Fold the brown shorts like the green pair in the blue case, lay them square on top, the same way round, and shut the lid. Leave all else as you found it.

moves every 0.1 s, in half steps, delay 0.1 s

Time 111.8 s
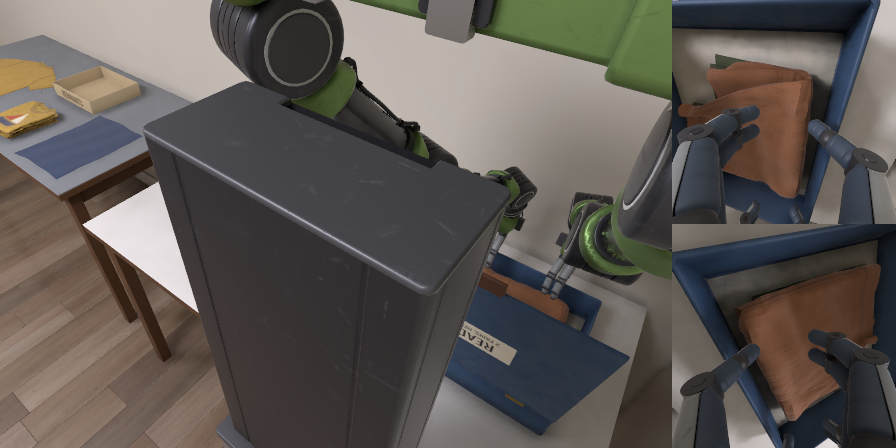C542 R638708424476592469431461439053t500464646i512534647m488534647e599611363 L604708451483596478559528575053t500536645i512466646m488465646e536610409

R500454500489502506500 L498454500489500508500
R498452498488502509500 L498452498488500509500
R497452495488502509500 L495452497486500511500
R494450493486500509500 L492452493486500511500
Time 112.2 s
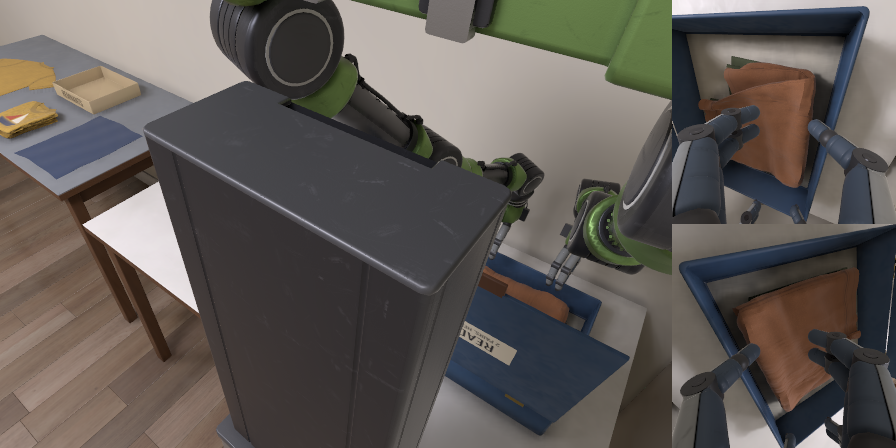C542 R638702425472589464432456441053t500464646i512534647m488534647e601607366 L604702451479594473558534574053t500536645i512466646m488465646e538608411

R492450489486500509500 L492450491484500512500
R491448488486502511500 L490448490484500513500
R489446486484502512500 L489446488482500514500
R489448486484502512500 L489448488484500513500
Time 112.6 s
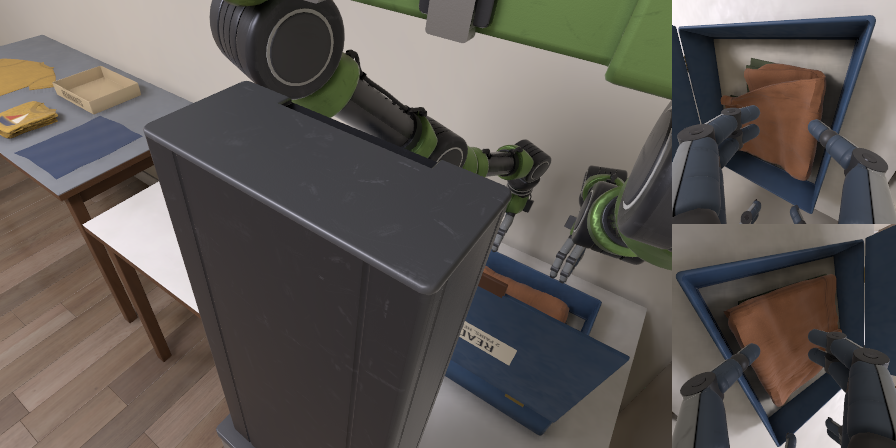C542 R637694423467584457435447446053t500464646i512534647m488534647e602605368 L603693450472589464555545570053t500536645i512466646m488465646e540604414

R491460488 L489462488488500509500
hold
R495486495496500503500 L493488495
R495494495
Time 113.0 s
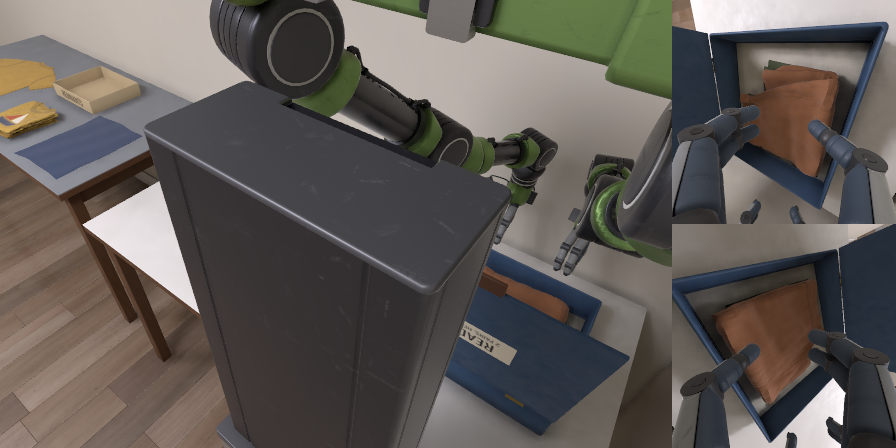C542 R636689422464581453436442449053t500464646i512534647m488534647e603604369 L602689449469586460553551568053t500536645i512466646m488465646e541602415

hold
L495496497
hold
hold
